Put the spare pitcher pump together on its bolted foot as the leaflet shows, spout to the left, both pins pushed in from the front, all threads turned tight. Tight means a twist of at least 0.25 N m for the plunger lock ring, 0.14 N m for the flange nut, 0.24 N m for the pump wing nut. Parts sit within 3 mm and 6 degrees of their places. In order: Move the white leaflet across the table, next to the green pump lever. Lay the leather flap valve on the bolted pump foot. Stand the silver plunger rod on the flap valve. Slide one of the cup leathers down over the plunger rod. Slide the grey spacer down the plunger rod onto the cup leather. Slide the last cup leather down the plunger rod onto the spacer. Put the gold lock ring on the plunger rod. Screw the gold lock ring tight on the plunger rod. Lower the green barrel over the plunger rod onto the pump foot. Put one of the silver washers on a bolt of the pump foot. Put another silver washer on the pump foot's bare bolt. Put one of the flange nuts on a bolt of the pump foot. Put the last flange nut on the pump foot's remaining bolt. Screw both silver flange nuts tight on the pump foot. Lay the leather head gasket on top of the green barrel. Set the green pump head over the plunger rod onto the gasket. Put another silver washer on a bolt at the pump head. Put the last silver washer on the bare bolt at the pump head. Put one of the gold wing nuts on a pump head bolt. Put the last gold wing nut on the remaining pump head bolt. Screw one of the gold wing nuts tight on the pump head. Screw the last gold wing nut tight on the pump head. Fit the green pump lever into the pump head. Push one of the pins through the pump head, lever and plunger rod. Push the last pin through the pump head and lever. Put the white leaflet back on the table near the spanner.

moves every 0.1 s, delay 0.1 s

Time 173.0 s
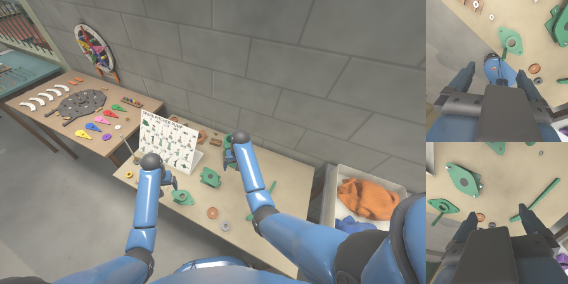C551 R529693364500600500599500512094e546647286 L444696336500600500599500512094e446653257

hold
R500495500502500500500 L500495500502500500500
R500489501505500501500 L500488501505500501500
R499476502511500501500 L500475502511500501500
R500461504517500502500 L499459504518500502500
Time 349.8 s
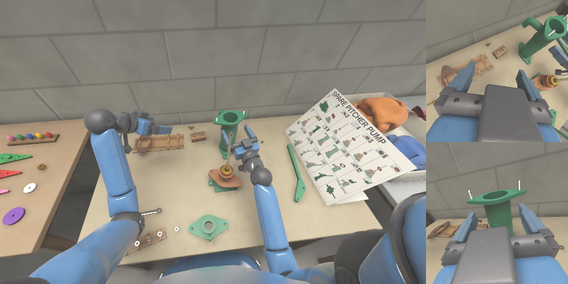C551 R523634376466494594594500534094e555655244 L448623369546565560581497441094e435643281

L496500499502503501500
hold
L500500500
hold
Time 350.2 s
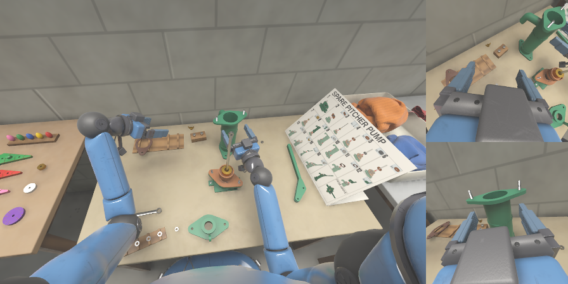C551 R523634376466494594594500534094e554655244 L447624369547564560578500438094e434643280

R499499501
R497499507
R495499513
R493498519499500500500
R492497523
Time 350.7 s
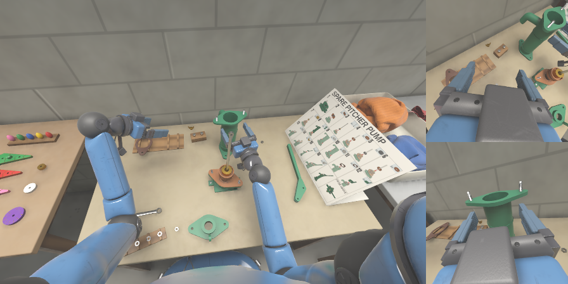C551 R522634380466495594594500534094e554656250 L447624369547565560578500438094e434643280

R493498522
R494499518
R494498517
R494498516
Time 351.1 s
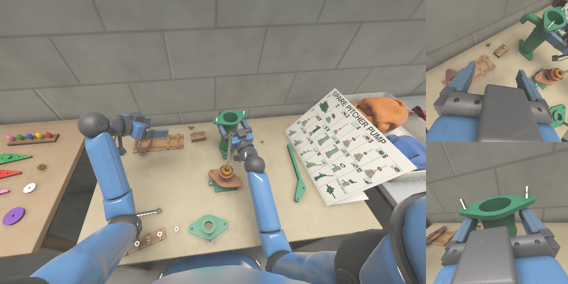C551 R518633389466495594594500534094e552655259 L447624369547565560578500438094e434643280

R495499513
R496499509
R498499505
hold
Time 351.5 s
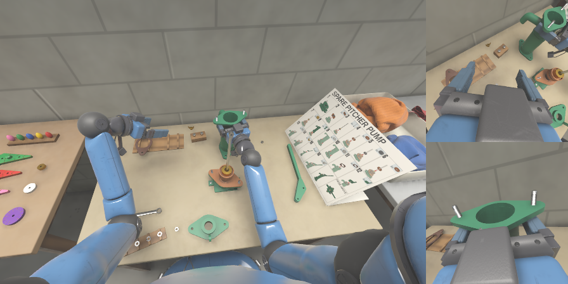C551 R516632395466495594594500534094e551654263 L447624369547565560578500438094e434643280

hold
R501500499500500500460
R501500499500500500460
R500500500500500500460
hold
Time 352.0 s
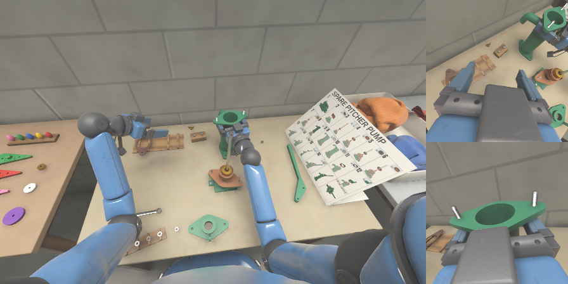C551 R516632395466495594594500534087e551654263 L447624369547565560578500438094e434643280

R500499500500500500460
R500499500500500500490
R500499500500500500490
R500499500500500500490
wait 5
R500496500
R500493500
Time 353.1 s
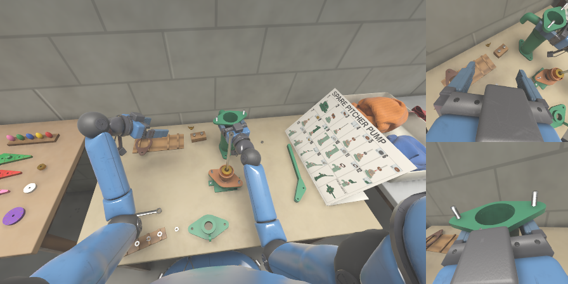C551 R516633395466495594594500534078e551654263 L447624369547565560578500438094e434643280

R500485500
R500476500
R500465499
R499461497502499501500
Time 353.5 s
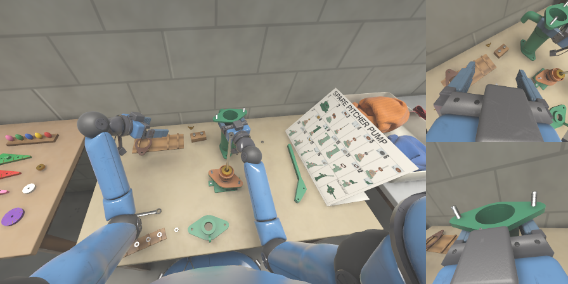C551 R516627394466498594594500534078e550654264 L447624368547565560578500438094e434643279

R494454495503495501500
R488453494503490501500
R484455492503487501500
R483459490503485501500
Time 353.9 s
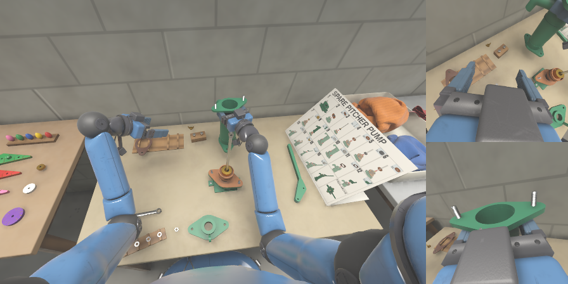C551 R513613393456498590590501544078e550653270 L447624368547565560578500438094e434643279

R485459490503483501500
R489458491503483501500
R494458492503483501500
R497457493503483501500
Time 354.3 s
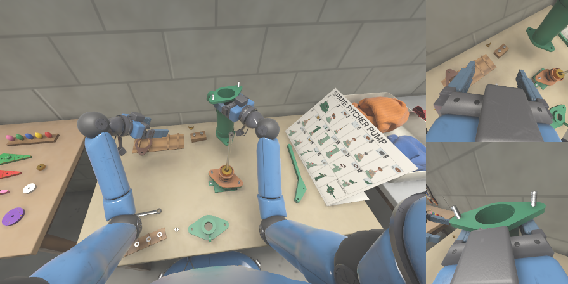C551 R507599390434497575575501566078e551650280 L447624368547565560578500438094e434643279

R499457491502483501500
R499457489502483501500
R498457488502483501500
R497455487503483502500
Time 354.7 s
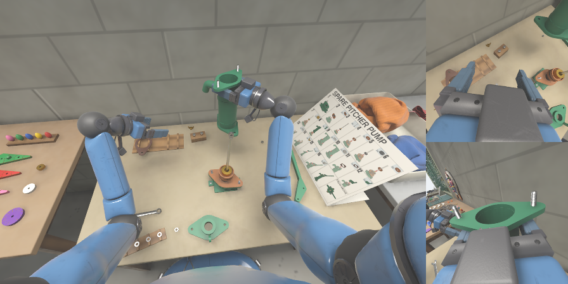C551 R507582386415497552552501585078e555640299 L447624368547565560578500438094e434643279

R496455486502484502500
R495455486502484501500
R494455485502483501500
R494455485501483502500
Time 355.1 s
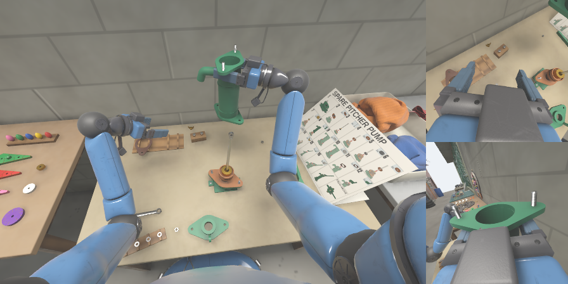C551 R505567382405496531531501595078e557631310 L447624368547565560578500438094e434643279

R494455484501484501500
R494456483501484501500
R495459483501485501500
R496463485501487501500
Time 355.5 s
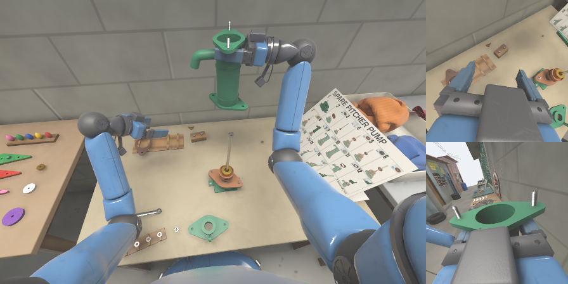C551 R502548375400496503503502600078e558614324 L447624368547565560578500438094e434643279

R498469487501490501500
R499475490501493501500
R499481492501495501500
R499485493501496501500
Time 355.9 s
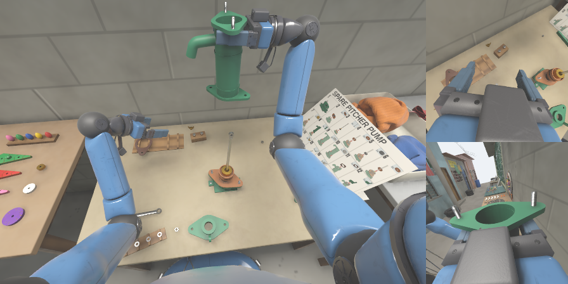C551 R502539372401496490490501599078e558606329 L447624368547565560578500438094e434643279

R499490495
R499493496500500501500
hold
hold
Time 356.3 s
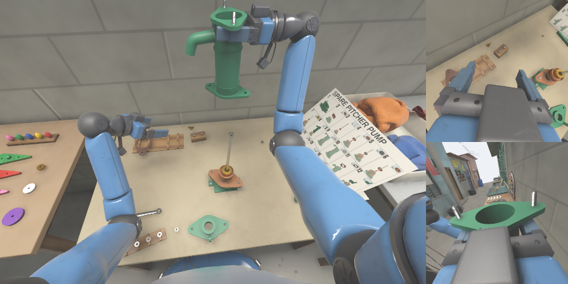C551 R502538371401495488488501599078e558605330 L447624368547565560578500438094e434643279

hold
hold
R500494496
R500493494
R500492494
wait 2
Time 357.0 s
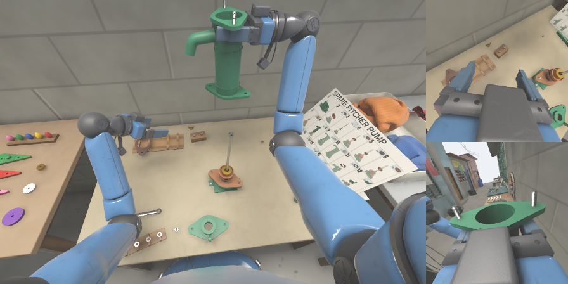C551 R502538370401496488488501599078e558605330 L447624368547565560578500438094e434643279

hold
B497500500
B486500500
B470500500
B457500500
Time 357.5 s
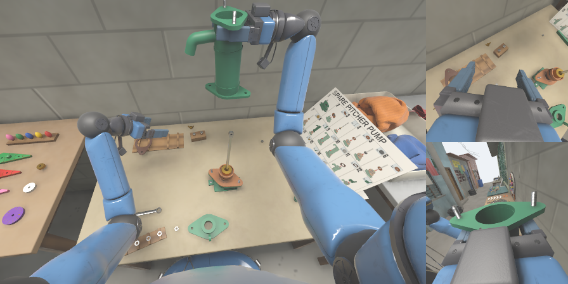C552 R502539370401495488488501599078e558604325 L447625368547565559578499438094e435643275

B449500500
B447500500
R500494495500500501500 B451500500
B461500500
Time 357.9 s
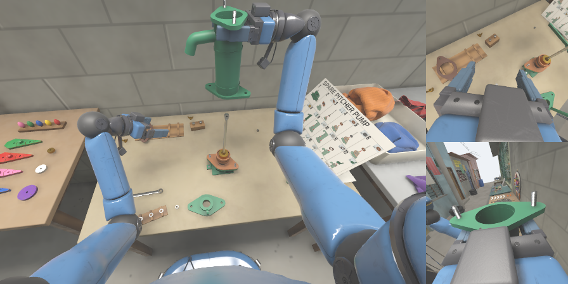C551 R502537370401495488488501599078e558605329 L447623369547564560578500438094e434643278

R499497504 B474500500
hold
hold
hold
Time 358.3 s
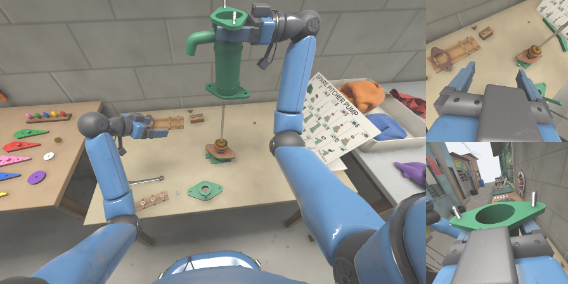C551 R502537370401495488488501599078e558605331 L447624369547564560578500438094e434643281

hold
hold
hold
hold
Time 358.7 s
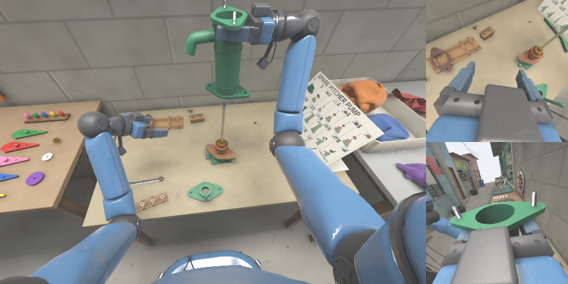C551 R502538370401495488488501599078e558605329 L447624368547565560578500438094e434643279

hold
hold
hold
R500498496
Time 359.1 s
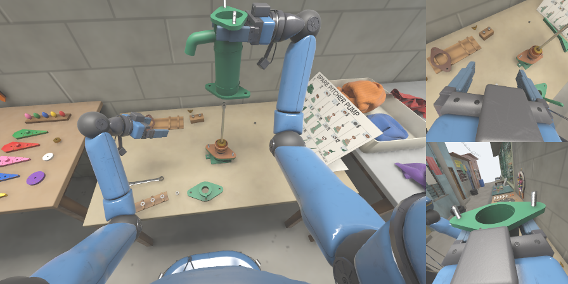C551 R502538370401495488488501599078e558605329 L447624368547565560578500438094e434643279

R499502496
R499507497
R499510498501500501500
R500508498
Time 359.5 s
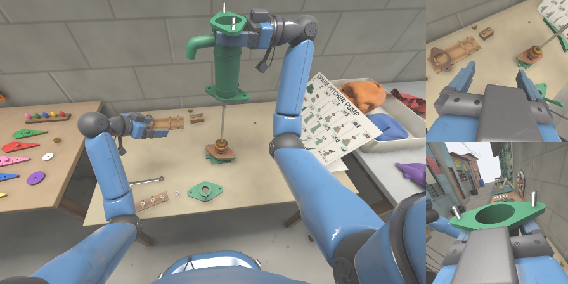C551 R501541371401495488488501599078e557607328 L447624369547565560578500438094e434643279

R500502497
R500497496
hold
hold
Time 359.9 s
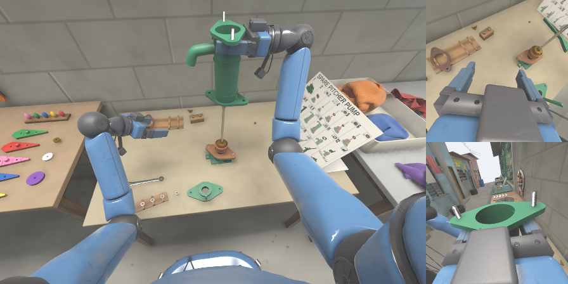C551 R501546371401495488488500599078e557610327 L447624368547565560578500438094e434643279

hold
hold
hold
hold
R499497496
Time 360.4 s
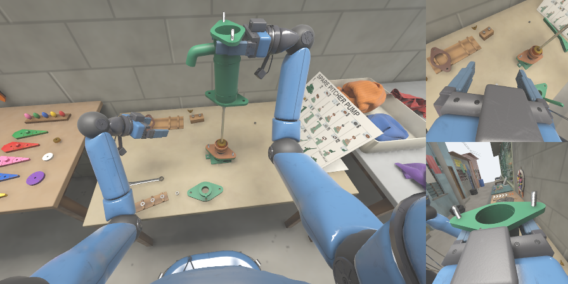C551 R501546371401495488488500599078e557610327 L447624368547565560578500438094e434643279

R499502496500500502500
R499508496500500504500
R499512496500500504500
R499517496
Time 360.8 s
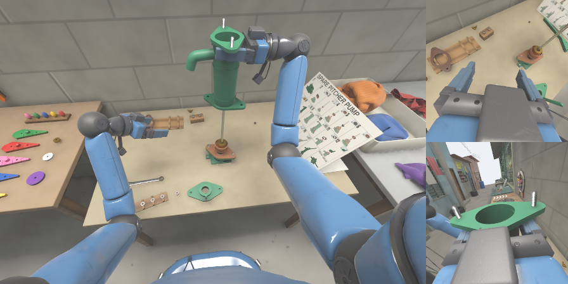C551 R501550370401492488488500599078e557614325 L447624368547565560578500438094e434643279

R499521496
R499527496
R500532497
R500535497
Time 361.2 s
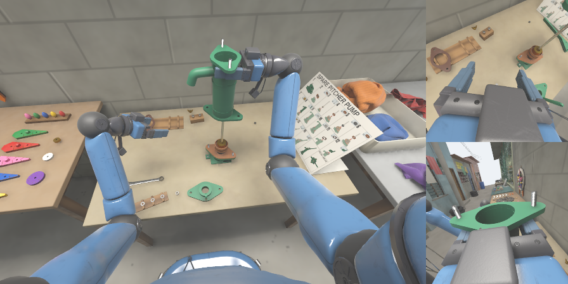C551 R501566370401491488488499599078e557624317 L447624368547565560578500438094e434643279

R500536497
R500536497
R500534497
R499531497
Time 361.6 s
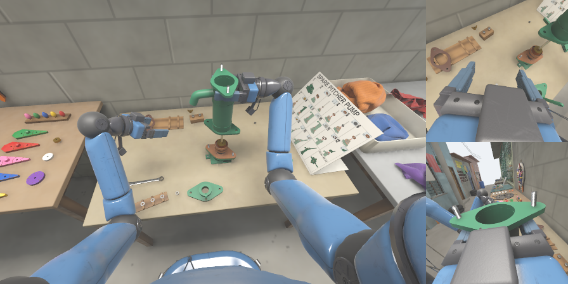C551 R501585370401491488488499599078e556632309 L447624368547565560578500438094e434643279

R499528497
R500522497
R500515497
R500507497
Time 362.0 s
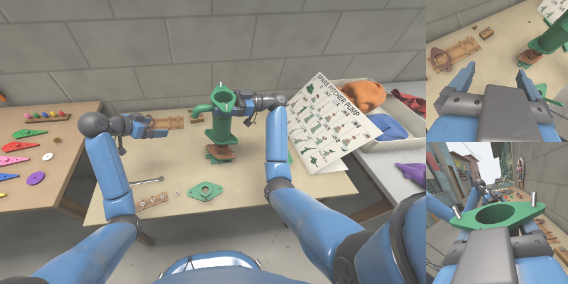C551 R501597370401491488488500599078e556636304 L447624368547565560578500438094e434643279

R500502497
hold
R499495497
hold
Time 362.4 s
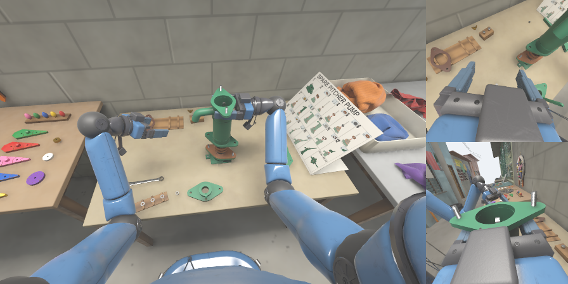C551 R501600370401492488488500599078e556637304 L447624368547565560578500438094e434643279

hold
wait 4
R500496498
R501500498
R502504498500500502500
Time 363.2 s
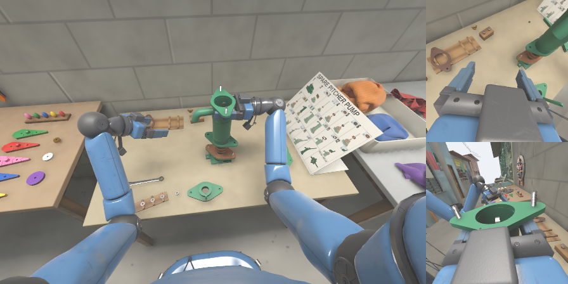C551 R501601370401492488488500599078e556637303 L447624368547565560578500438094e434643279

R501505499
R501505499
R501503498
R500501497
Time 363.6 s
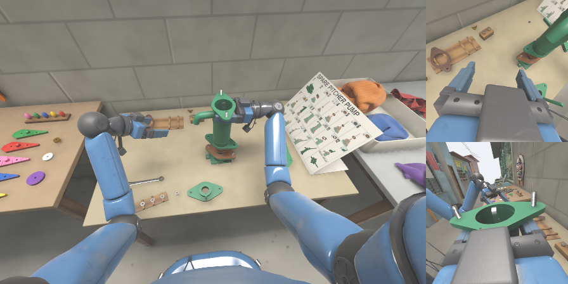C551 R502605371401491488488500599078e556638302 L447624368547565560578500438094e434643279

R499500497
R499500497
R500500497
R500500497
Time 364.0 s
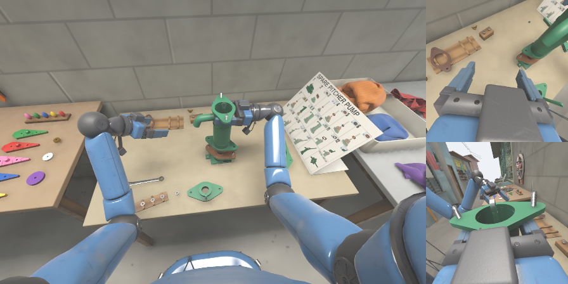C551 R502608371401491488488500599078e556638301 L447624368547565560578500438094e434643279

R500500497
R499501497
R498501497
R498502496
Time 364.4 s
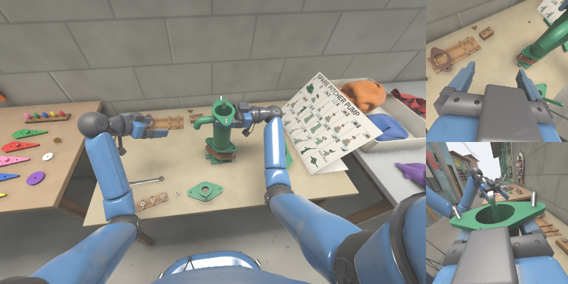C551 R502612371401491488488500599078e556639300 L447624368547565560578500438094e434643279

R499501496
R499501497
R498500497
R498500497
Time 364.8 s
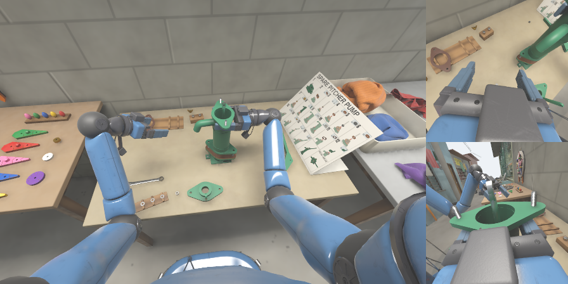C551 R501615371401491488488499599078e556640299 L447624368547565560578500438094e434643279

R499499497
R499498497
R499497497
R499498497
